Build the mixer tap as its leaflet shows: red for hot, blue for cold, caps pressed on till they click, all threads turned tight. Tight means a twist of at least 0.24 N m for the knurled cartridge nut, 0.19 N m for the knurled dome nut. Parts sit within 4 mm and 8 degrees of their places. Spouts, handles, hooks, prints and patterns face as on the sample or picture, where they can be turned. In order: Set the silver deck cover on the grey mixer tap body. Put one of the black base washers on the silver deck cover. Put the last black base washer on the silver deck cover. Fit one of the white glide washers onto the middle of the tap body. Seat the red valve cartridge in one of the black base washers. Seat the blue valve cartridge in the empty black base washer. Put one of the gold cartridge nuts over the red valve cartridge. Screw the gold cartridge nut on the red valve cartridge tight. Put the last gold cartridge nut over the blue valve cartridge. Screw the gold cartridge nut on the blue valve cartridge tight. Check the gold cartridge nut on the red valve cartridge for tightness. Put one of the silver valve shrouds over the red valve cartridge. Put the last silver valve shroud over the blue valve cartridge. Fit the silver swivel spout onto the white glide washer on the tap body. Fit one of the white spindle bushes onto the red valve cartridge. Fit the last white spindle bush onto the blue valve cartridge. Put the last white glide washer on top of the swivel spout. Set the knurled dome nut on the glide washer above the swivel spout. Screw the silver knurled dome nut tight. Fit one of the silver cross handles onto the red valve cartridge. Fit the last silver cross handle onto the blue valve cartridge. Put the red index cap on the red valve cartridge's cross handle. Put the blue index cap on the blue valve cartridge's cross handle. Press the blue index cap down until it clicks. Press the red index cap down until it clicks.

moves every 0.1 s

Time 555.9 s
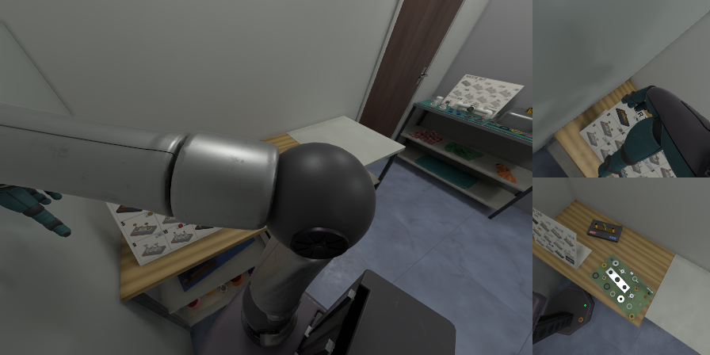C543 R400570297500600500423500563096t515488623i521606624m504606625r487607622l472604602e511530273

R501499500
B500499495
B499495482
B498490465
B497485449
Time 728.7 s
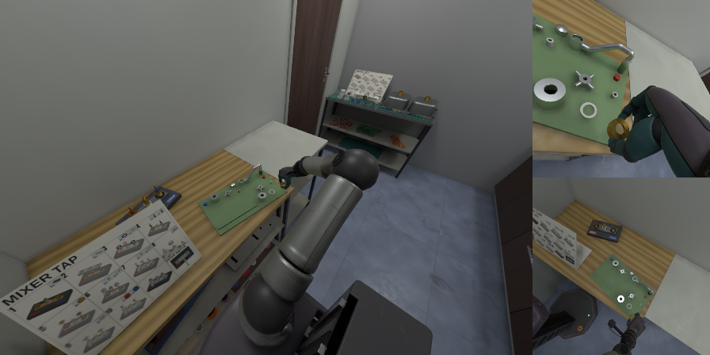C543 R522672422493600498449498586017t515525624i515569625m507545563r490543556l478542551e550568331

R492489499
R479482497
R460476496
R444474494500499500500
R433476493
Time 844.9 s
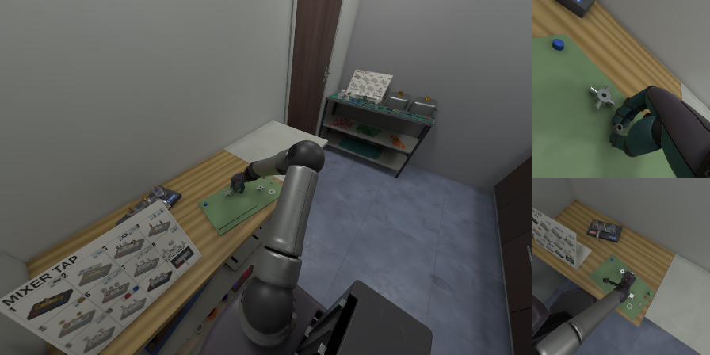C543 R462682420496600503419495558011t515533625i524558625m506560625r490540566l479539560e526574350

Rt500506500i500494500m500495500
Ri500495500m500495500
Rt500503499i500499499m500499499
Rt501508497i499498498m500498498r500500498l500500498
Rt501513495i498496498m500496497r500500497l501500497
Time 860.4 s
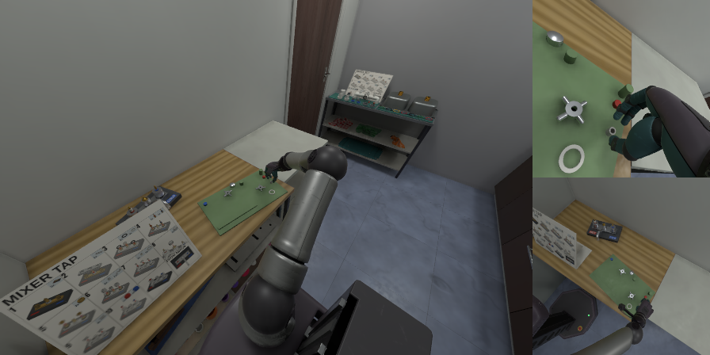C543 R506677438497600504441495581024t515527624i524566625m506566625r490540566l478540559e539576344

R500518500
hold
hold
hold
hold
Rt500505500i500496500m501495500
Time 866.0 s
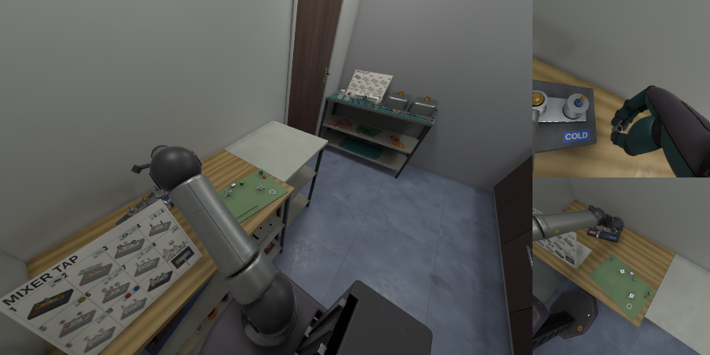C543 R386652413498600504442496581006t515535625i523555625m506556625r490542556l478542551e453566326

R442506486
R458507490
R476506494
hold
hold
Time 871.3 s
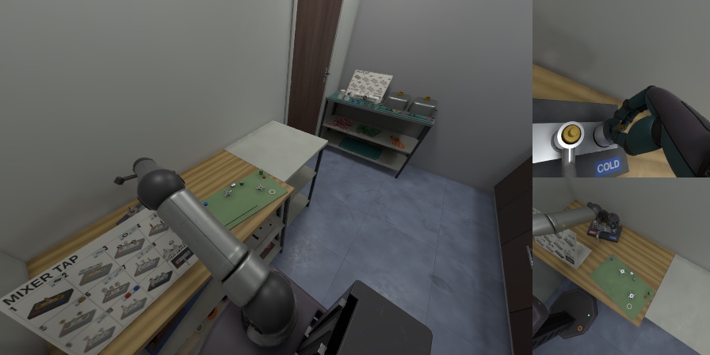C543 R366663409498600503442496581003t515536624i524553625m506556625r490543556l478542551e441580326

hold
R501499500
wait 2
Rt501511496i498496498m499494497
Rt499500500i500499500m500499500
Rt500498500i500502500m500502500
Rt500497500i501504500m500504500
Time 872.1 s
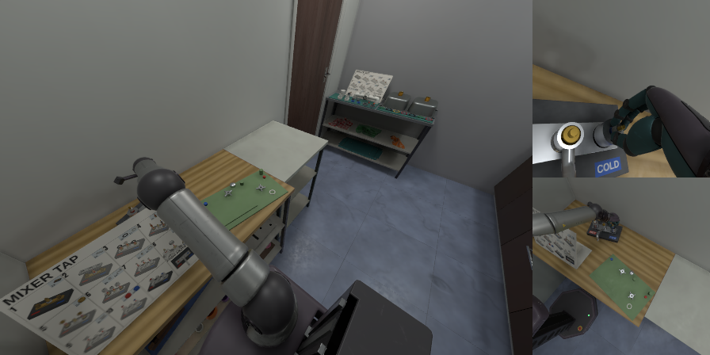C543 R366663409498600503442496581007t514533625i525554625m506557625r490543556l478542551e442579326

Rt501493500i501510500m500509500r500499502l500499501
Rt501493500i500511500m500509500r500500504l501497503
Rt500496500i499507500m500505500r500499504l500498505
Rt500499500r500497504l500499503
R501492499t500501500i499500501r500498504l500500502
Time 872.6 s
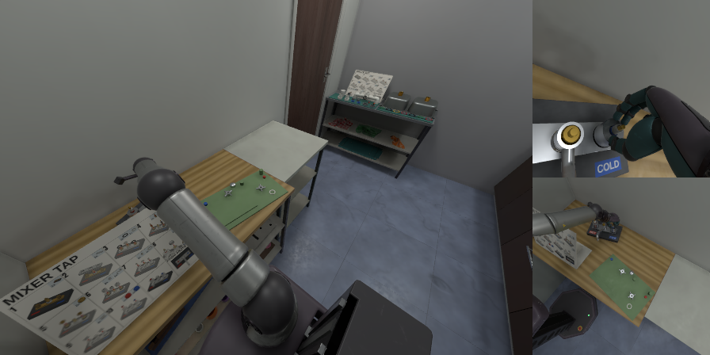C543 R366663409498600503442496581024t515527624i524565625m506566625r490541561l478539555e442579326

R501480500r500499505l501500502
R502475500r500501503
R502480500r500500502l501500502
Rr500500501l500500502
hold
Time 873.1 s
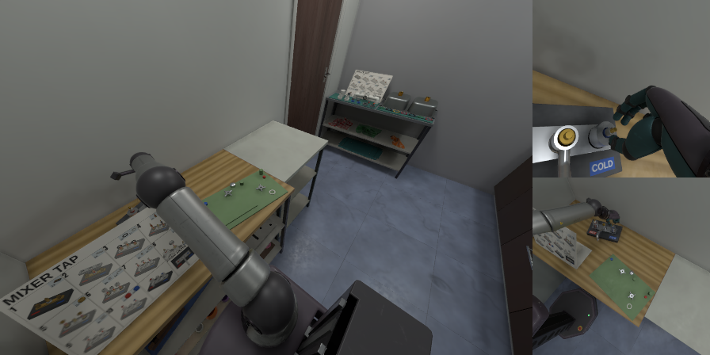C543 R366657409498600503442496581023t515528624i524565626m506566625r490540566l479539558e443577325

Rl500500502
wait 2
Rt500499500i500502500m500499500
Rt500491502i499512502m499493496
Rt499477502i497526502m499479476
Rt500467499i494532499m500478459
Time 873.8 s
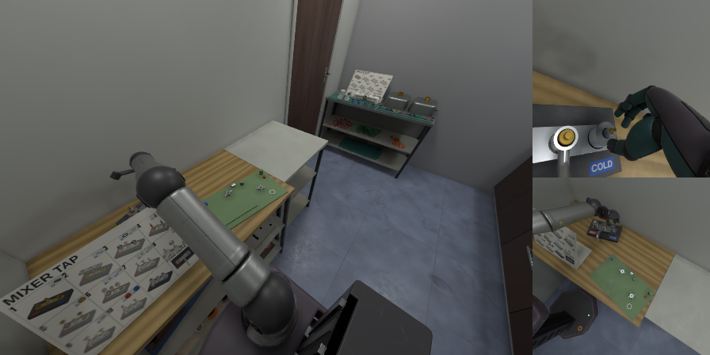C543 R366657409498600503442496581034t515518626i523579628m505555617r490540566l479539560e443576325

Rt501470497i495527496m501489464
Rt501482497i495514496m501500477
Rm500501489
Ri498502499
hold
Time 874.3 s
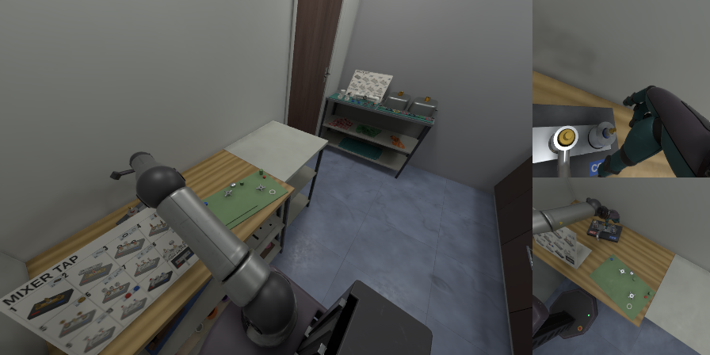C543 R366657409498600503442496581070t516488623i516604624m506544575r490540566l479539560e443576325

Rm500500499
R503498500t499512501i499492501
R510495500t500516500i500488501
R522492502t500514498i500490500
R542492503500499500500t500510493i500495498
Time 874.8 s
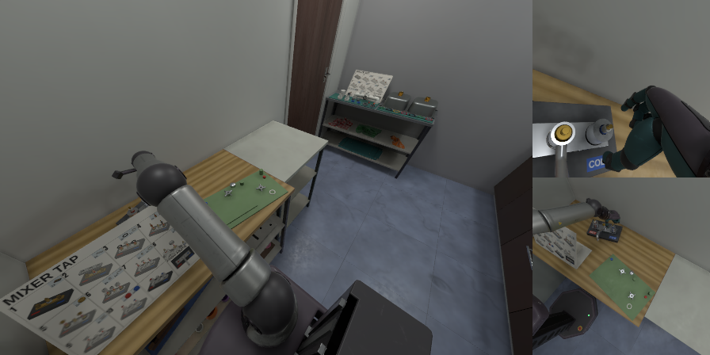C543 R370656409498600503441496581047t516505623i515590626m506544575r490540566l479539560e444575325

R559493505t501512485i500492488
R571496506500498500500t501510485i501488482
R575498506t500504492i501490485
R576501506499498500500t500504496i500499497
R576502506499498499500t500507498i500497501m500500498r500500499l500500498
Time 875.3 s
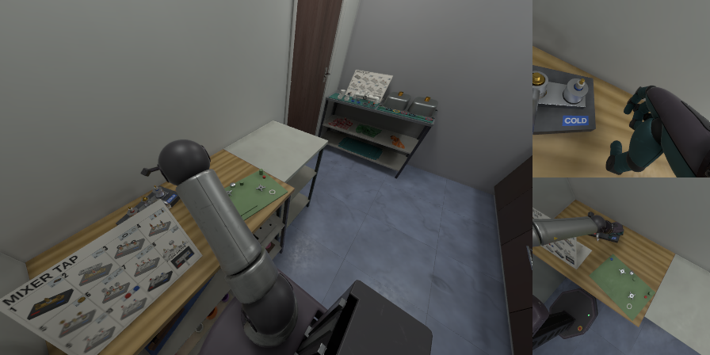C543 R396655412498600503440496580029t516517607i516579610m506544574r490540566l479539560e460561328

R576503506t499499500i500500499m501500500r500500501l501500500
R576504506500498499500t500503499i501493495m500500499r500500499l501500499
R575505505t500498499i500502499m500500501r500500501l500500501
R575506505499498500500i500501500
R575506506t500498500
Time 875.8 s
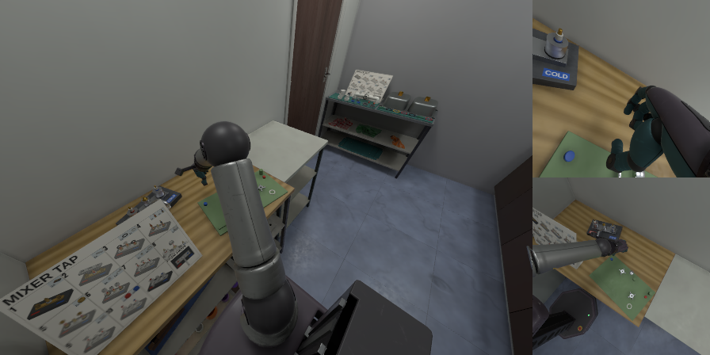C543 R425657414498600502438497578027t516518606i516577608m506544574r490540566l478539560e481553333

R576507506499498500500
R576507506
R575509505500498500500
R575509506
R575510506500498500500
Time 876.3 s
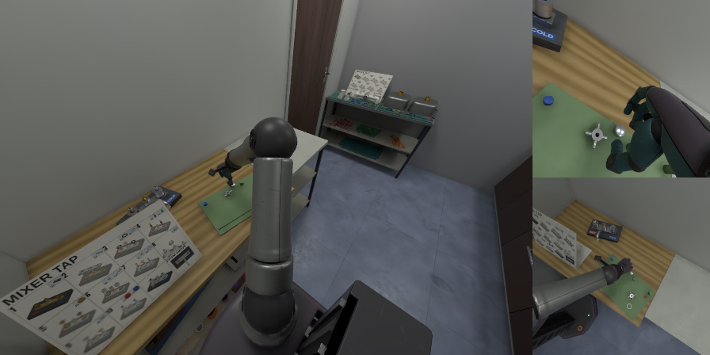C543 R452660417498600502436497577027t516518606i516576608m506544574r490540567l478539560e506553337

R575511506
R575512505499498500500
R574514505e553515499
R574515505
R573517505500499500500
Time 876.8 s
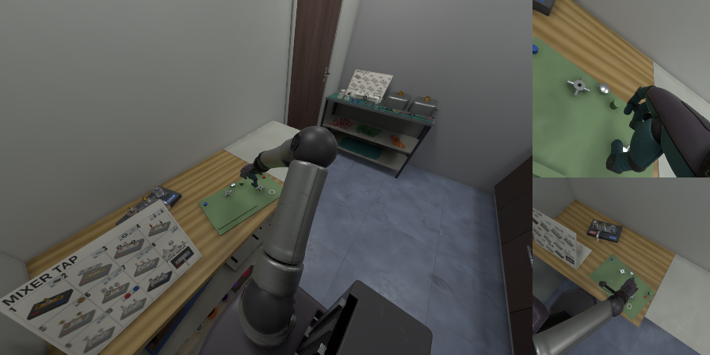C543 R481665418499600501434498575027t516518606i516576608m506544574r490540567l478539560e526557336

R572520505500498499500
R570525506
R564529505
R548529503500499500500
R531525501
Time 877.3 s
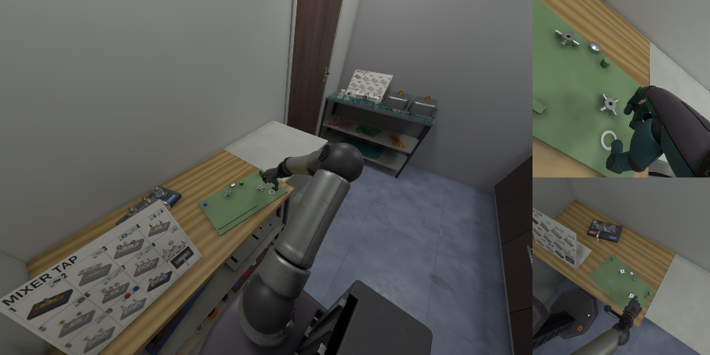C543 R505675421499600501433499574027t516518606i516576608m506544574r490540567l478539560e543567336

R515516500
hold
hold
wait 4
R499499498
R498499498
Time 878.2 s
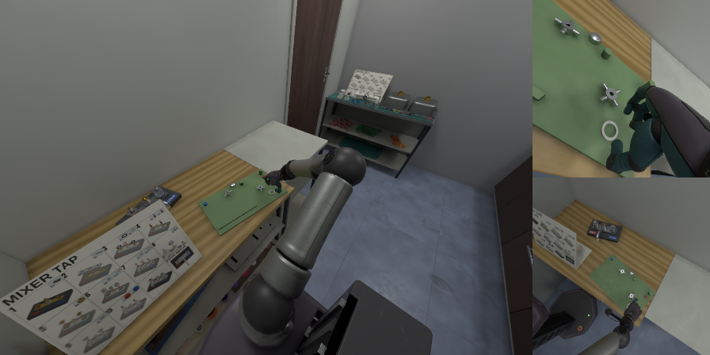C543 R508678421499600501433499574027t516518606i516576608m506544574r490540567l478539560e547571336

hold
hold
hold
R500503499
R500508499
R501516499
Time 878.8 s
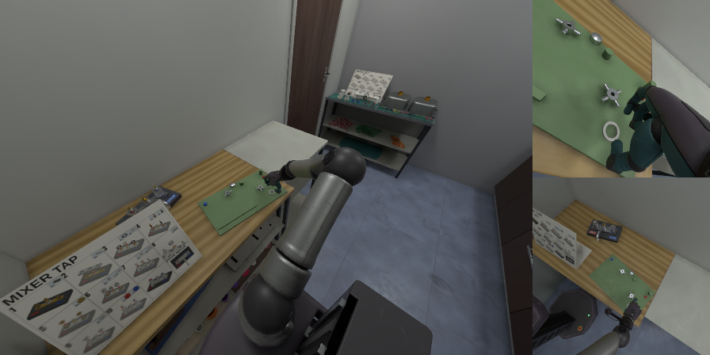C543 R507679421499600501433499574027t516518606i516576608m506544574r490540567l478539560e547571337

R501522499
R500523499
R500518498
R500511498
hold
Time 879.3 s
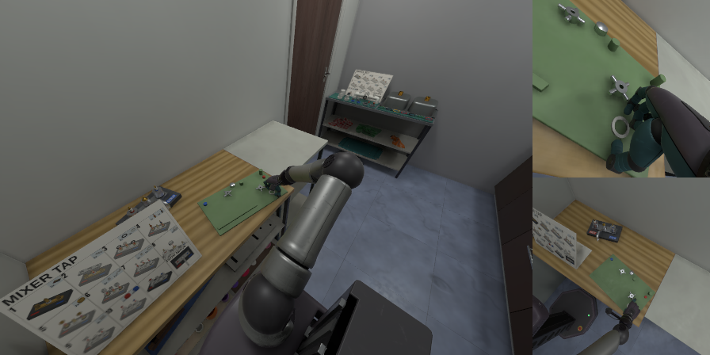C543 R507686420499600501433499574027t516518606i516576608m506544574r490540567l478539560e548577339

hold
R500501499
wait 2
Rt500505500i500495500
hold
R500500499i501495500
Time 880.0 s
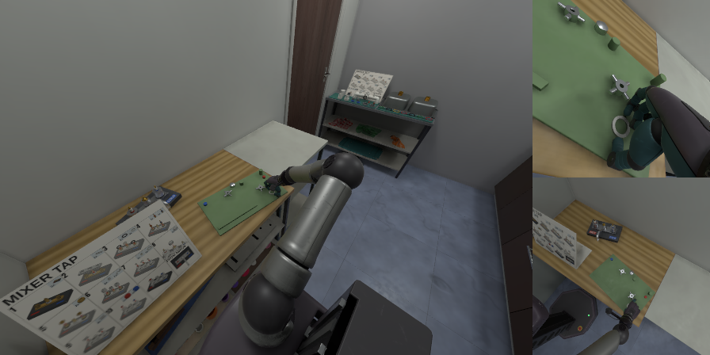C543 R508687421499600501433498574022t516521606i516573608m506544574r490540567l478539560e549577339

Ri501495500
Ri501495500
Ri500495500
Rt500496500i500495500
R499500499i500495500
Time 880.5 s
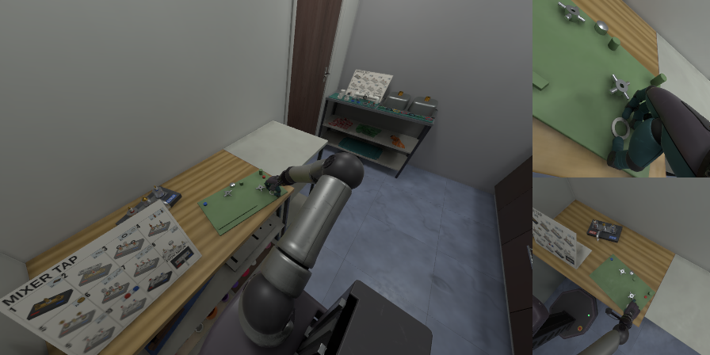C543 R508687421499600501433499574019t516521606i517566608m506544574r490540567l478539560e549577339

Rt500501500i500499500r500500499
R500501499t500506499i500499499m500500498r500500498l501500498
Ri500499499m500500497r500500497
R500500499t501505499i501497498m500500497r500500497l501500497
Ri501496499m500500497r500500497
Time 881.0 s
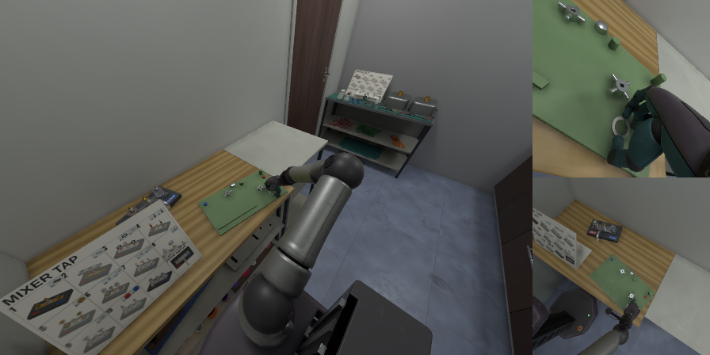C543 R508687421499600501433499574017t517524606i517568607m506544571r490540563l479539557e549577339

Rt500502499m500500497r500500497l501500497
Rm500500497r500500497
hold
Rm500500497r500501498l500501498
hold
hold
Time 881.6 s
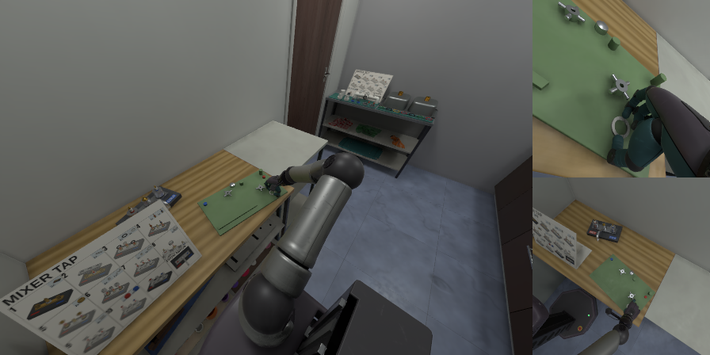C543 R508687421499600501433499574017t517524606i518568608m506544566r490541559l479540553e549577339

R499498499t499502499m500501498r499501498l500501499
R498494499
R498491499
R499488499
R500485499
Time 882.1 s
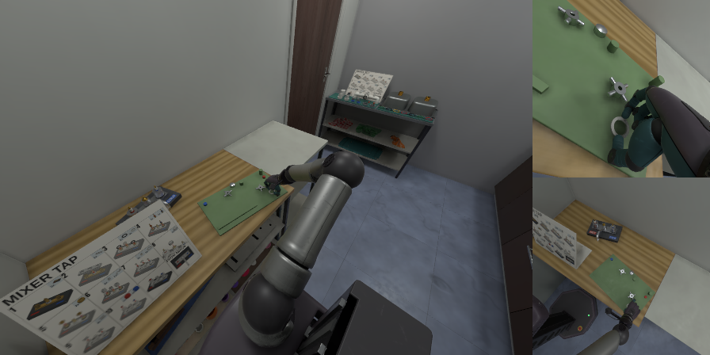C543 R507685420499600501433499574017t517524607i518568608m506545564r490541558l478541552e548575338

R500482499
R500480499
R500479499
R500484499
hold
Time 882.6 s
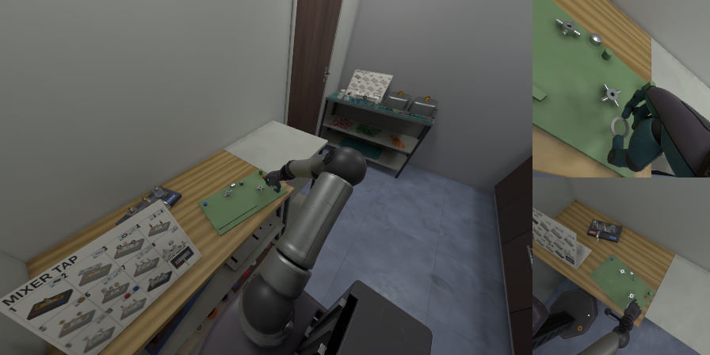C543 R507678420499600501433499574017t517524607i518568608m506545564r490541558l478541552e547571336

hold
hold
hold
R497490499
R493480498
R479466495
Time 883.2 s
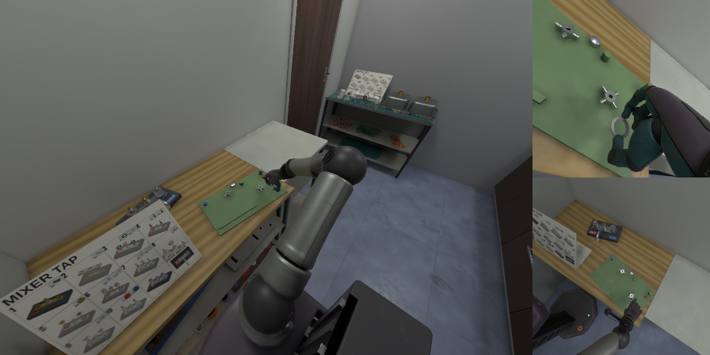C543 R507675420499600501433499574017t517524607i518568608m506545564r490541558l478541552e546569335

R463458492
R448457489
R438461488
R432467486
R429472485
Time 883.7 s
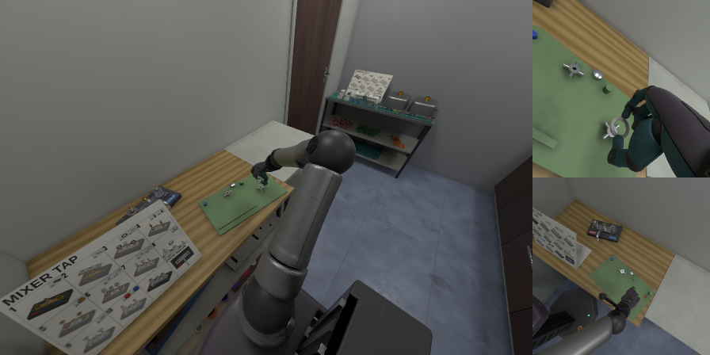C543 R491661418499600501433499574017t517524607i518568608m506545564r490541558l478541552e532556331

R427476485
R426479484
R426482484
R425485484
R425487484
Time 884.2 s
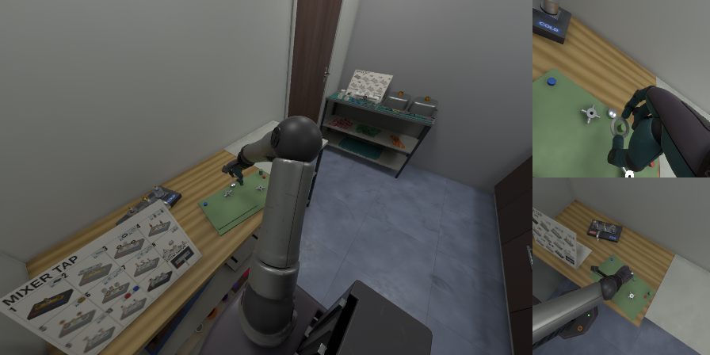C543 R460652411499600501433499574017t517524607i518568608m506545564r490541558l478541552e513548330

R424488484
R424490484
R424491484
R424493484
R424494484
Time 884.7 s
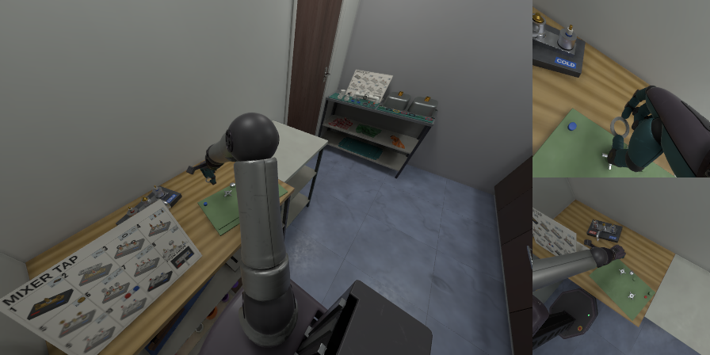C543 R432650407499600501433499574017t517524607i518568608m506545564r490541558l478541552e494547328

R424496484
R424498484
R424499484
R424501484
R424503484
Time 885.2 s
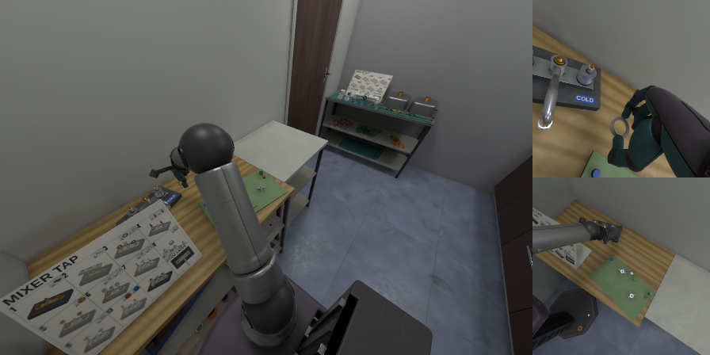C543 R403649401499600501433499574017t517524607i518568608m506545564r490541558l478541552e472551325

R425505484
R425509484
R426513484
R428520485
R433525486
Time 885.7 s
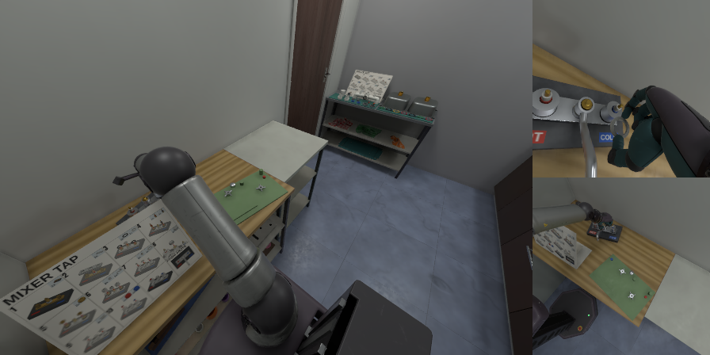C543 R376653396499600501433499574017t517524607i518568608m506545564r490541558l478541552e452563321

R449528489
R468527492
R485519497
hold
R499503500
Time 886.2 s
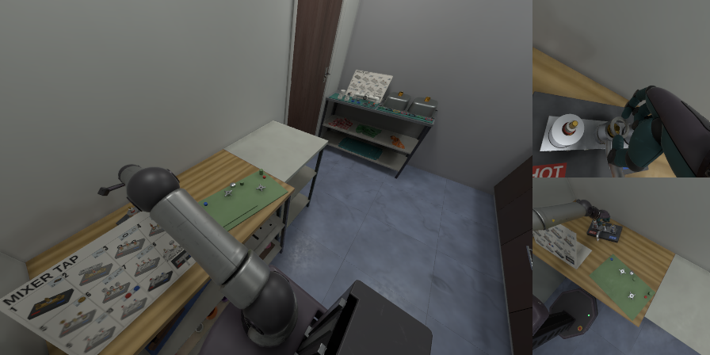C543 R360663393499600501433499574017t517524607i518568608m506545564r490541558l478541552e442574321

hold
hold
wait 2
R502499501
R503499501
hold
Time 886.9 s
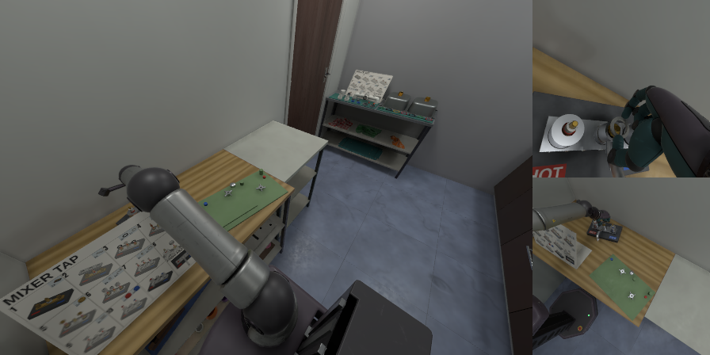C543 R360663393499600501433499574017t517524607i518568608m506545564r490541558l478541552e442574321

hold
hold
R501503500
R501506501
R501510501
R501510501
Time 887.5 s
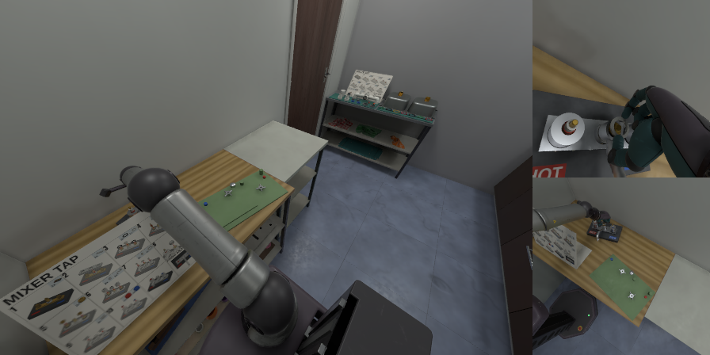C543 R360664393499600501433499574017t517524607i518568608m506545564r490541558l478541552e441575321

R501508500
hold
hold
hold
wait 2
R502500500499500500500
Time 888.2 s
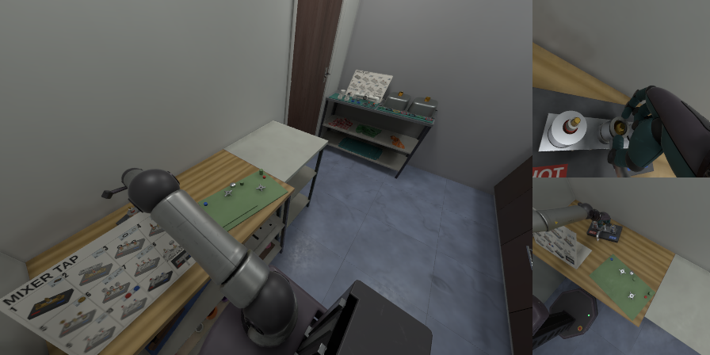C543 R360667393499600501433499574017t517524607i518568608m506545564r490541558l478541552e441576322

R502501499
R502502500
R501503499
hold
hold
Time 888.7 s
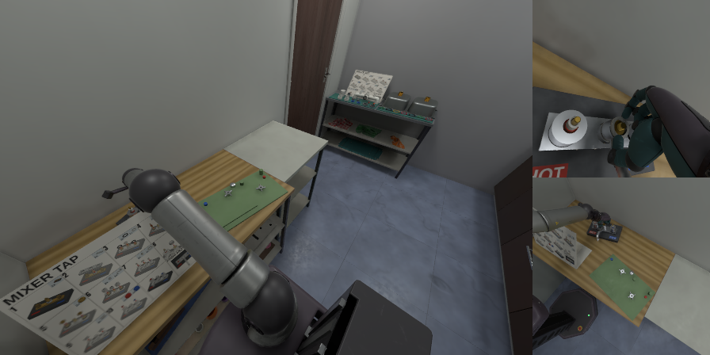C543 R360667393499600500433499574017t517524607i518567608m506545564r490541558l478541552e441576322

hold
Rt499501499i500497499
Rt500501500i500500501
Rt500498500i500502500
Rt500495501i500505500
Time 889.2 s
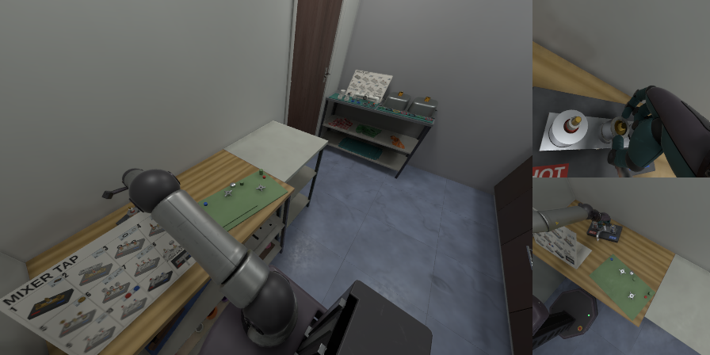C543 R360668393499600500433499574019t517523607i518569608m506545564r490541558l478541552e441576322

Rt499492501i499509500m500499502r500500502l500500502
Rt500495500i499507500m500499505l500500503
Rt500499499i499503500m500499507r500499506l500499503
Rm500500506l500500503
R501494500m500500504r500499504l500500502
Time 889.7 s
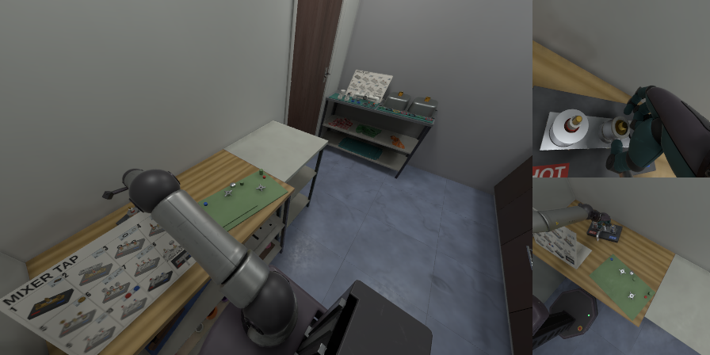C543 R360668393499600500433499574027t516518607i516576608m506544572r490540564l478541557e441577322

R501486500m500500503r500500502l500500502
R501477500r500500502
R501472500
R502476500
R501483500l501499501
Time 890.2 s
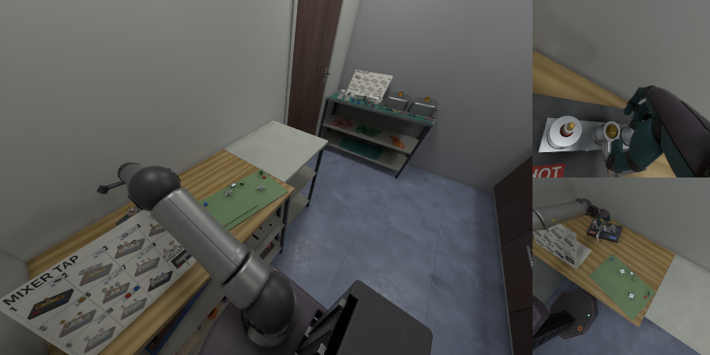C543 R360661393499600500433499574027t516518607i516576608m506543574r490540566l478540558e442573321

hold
hold
Rl500499501
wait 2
Rt500500501i500501502
Rt501495508i499507510
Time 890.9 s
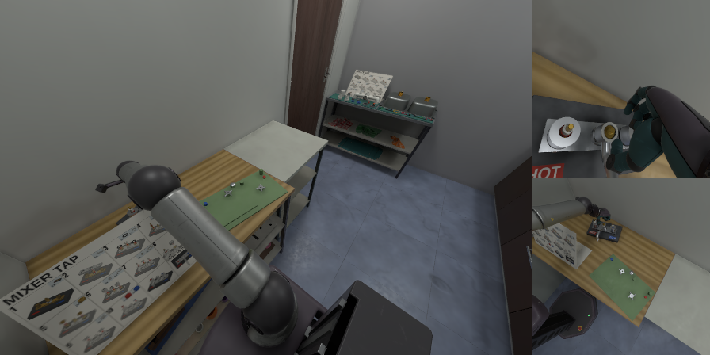C543 R360659393499600500433499574027t516518608i516577609m506543574r490540566l478539560e443573321

Rt501486515i498518516
Rt501476515i499523513
Rt498476507i500517505
Rt499485501i501510499
Rt498493499
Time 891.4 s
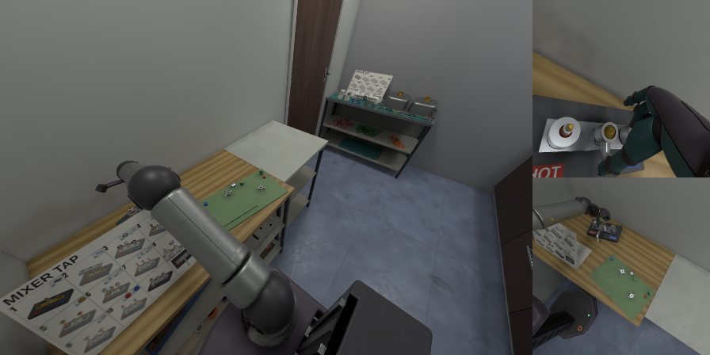C543 R360659393499600500433499574070t516489623i515604624m506543574r490540566l478539560e443573321

hold
hold
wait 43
R509485503t500510502i500490502
R519472507500499500500t500516502i500482502
R535464514t500515501i500484501
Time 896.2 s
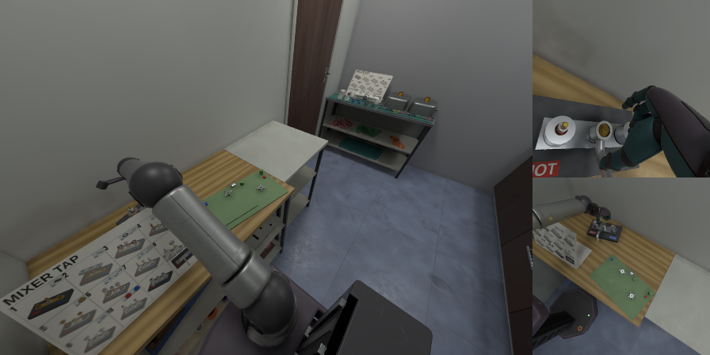C543 R363654394499600500433499574053t515500625i515592626m506543574r490540566l478539560e445570321

R549466520500498500500t500510500i500488500
R559474525500498500500t500509499i500489500
R564481527t500511500i500488500
R567487527500498501500t500511500i500495500
R568492527500498501500t500509500i500495500
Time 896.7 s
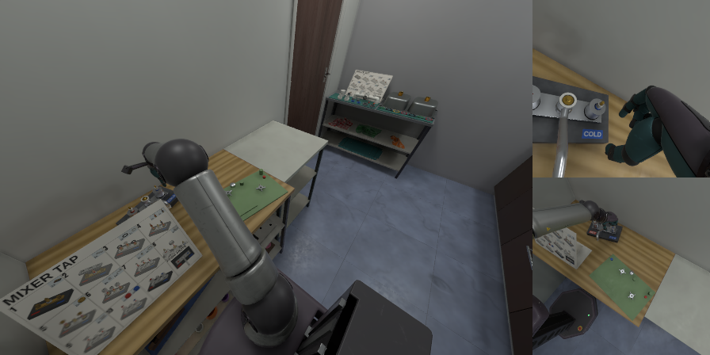C543 R385646404499600501431499572029t515516625i515577625m506543574r490540566l478539560e460559325

R569497527500498500500t500501500i500496500m500500499r500500499l501501499
R568500528500498500500t500501500i500498500m500500501r500501500l501500500
R568504528500498500500t500502499i500496499m500501500
R568506528500498500500t500508499i500493499m500500497r500500498l500500498
R568509527501498500500t500501500i500501500m500500501r500499500l500501500
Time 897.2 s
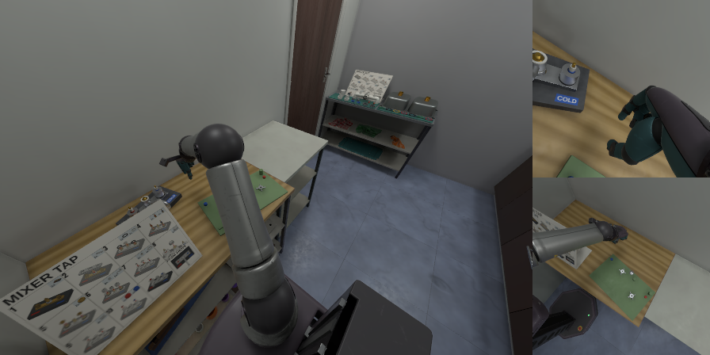C543 R411647415499600501429498571020t515522624i515570625m506544572r490540565l479539558e478555333

R567512527501498500500m500500501r500500501l500500501
R566516526500498500500r500500501l500500501
R565519526500498500500
R564524526500498501500
R562529525500498501500
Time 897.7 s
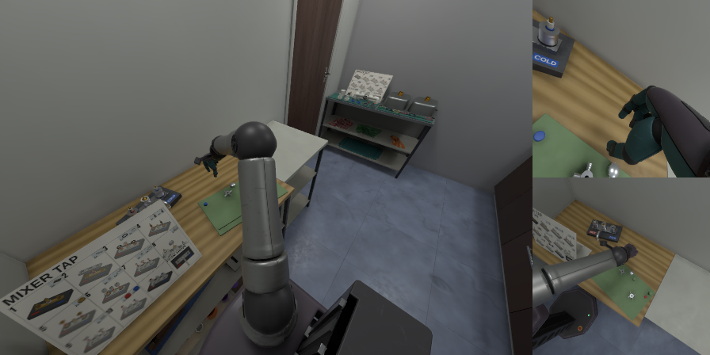C543 R436654426498600501427498568025t515519624i515574625m506544574r490540566l478539559e496558341

R558535523500498501500
R553541521500498500500
R542547516
R529547511501499500500
R516536505
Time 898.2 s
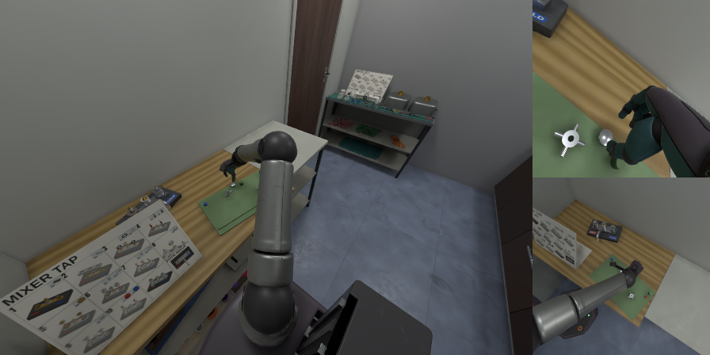C543 R451670431498600501425498567025t515519624i515574625m506544574r490540566l478539559e507568349

hold
R503507500
hold
hold
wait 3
R499498498
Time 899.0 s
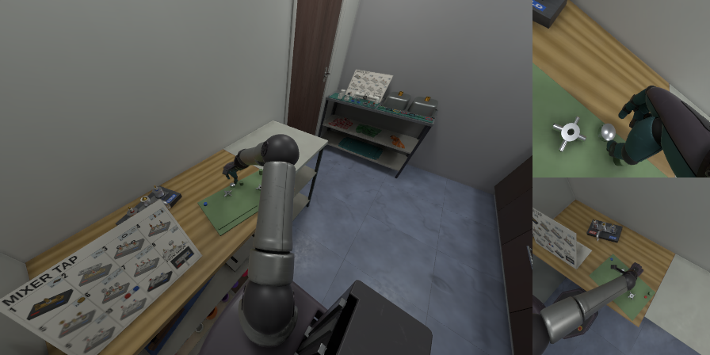C543 R452673432498600502425497566025t515519624i515574625m506544574r490540566l478539559e509571351

hold
hold
R500499498
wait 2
R500503498
R500508498
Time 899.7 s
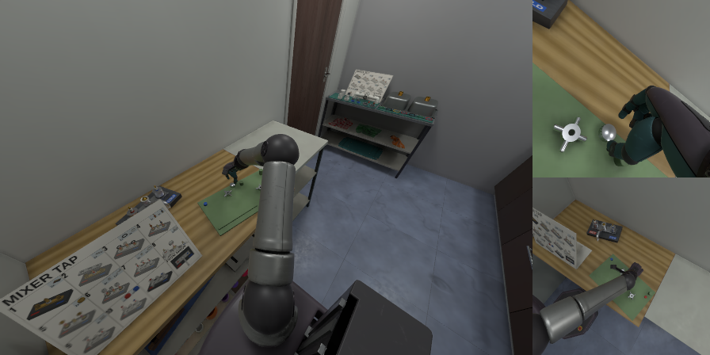C543 R452673432498600502425497567025t515519624i515574625m506544574r490540566l478539559e509571351

R500516498
R500522498
R500522499
R500518499
R500510499
